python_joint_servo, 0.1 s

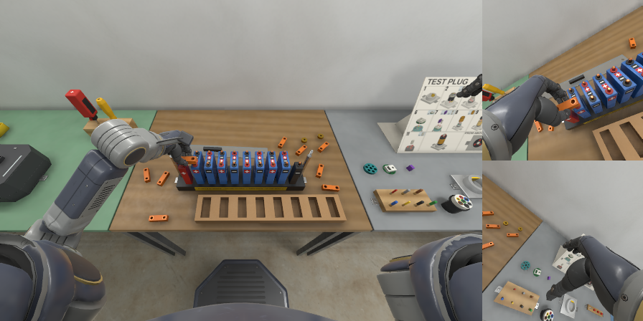R joints 87 96 -61 67 96 -83 -18, 450 -567 354, 0 -1 -100, 100 1 0, 96, tips 15 -12 123, 21 106 124, 4 106 125, -13 107 122, -28 104 102. L joints 59 51 -71 126 39 -94 49, 434 170 178, 1 -16 -99, -100 -4 0, 13, tips 15 -31 124, 24 -59 125, 6 -60 125, -10 -43 56, -22 -42 51. Torso joints 575. Base. Head 0 54. Camera 106 -1 627, 58 0 -81, 0 -100 0
right.servo_j([1.510, 1.674, -1.071, 1.163, 1.670, -1.453, -0.317])
right.gripper.move(0.096)
right.move_thumb(0.015, -0.012, 0.123)
right.move_index(0.021, 0.106, 0.124)
right.move_middle(0.004, 0.106, 0.125)
right.move_ring(-0.013, 0.107, 0.122)
right.move_little(-0.028, 0.104, 0.102)
left.servo_j([1.025, 0.892, -1.247, 2.199, 0.680, -1.645, 0.858])
left.gripper.move(0.013)
left.move_thumb(0.015, -0.031, 0.124)
left.move_index(0.024, -0.059, 0.125)
left.move_middle(0.006, -0.060, 0.125)
left.move_ring(-0.010, -0.043, 0.056)
left.move_little(-0.022, -0.042, 0.051)
torso.move(0.575)
base.move(0.000, 0.000, 0.000)
head.move(-0.001, 0.949)

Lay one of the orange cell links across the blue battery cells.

left.servo_j([1.021, 0.890, -1.250, 2.200, 0.666, -1.652, 0.872])
left.gripper.move(0.000)
left.move_thumb(0.016, -0.046, 0.120)
left.move_index(0.023, -0.052, 0.123)
left.move_middle(0.006, -0.054, 0.122)
left.move_ring(-0.011, -0.042, 0.056)
left.move_little(-0.021, -0.041, 0.052)
